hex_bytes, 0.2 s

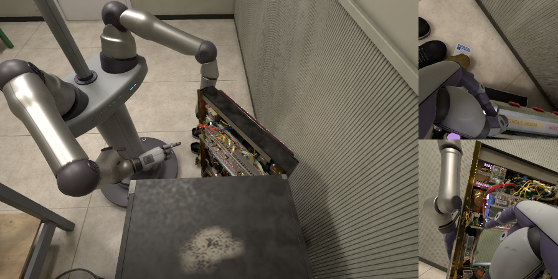R -178 856 538, 42 71 57, 82 -56 10, 90, tips 27 -35 124, 28 115 137, 5 27 83, -11 24 77. L 91 1017 668, 24 45 -86, -33 -80 -51, 47, tips 30 -37 137, 22 -47 130, 6 -155 125, -21 -148 119. Camera 1420, 1 82 58, 100 -1 0

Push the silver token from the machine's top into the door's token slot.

8008008008008008002658008008008008008008008008008008008007F97FA832800800800B29800800800800800800800800800800800800
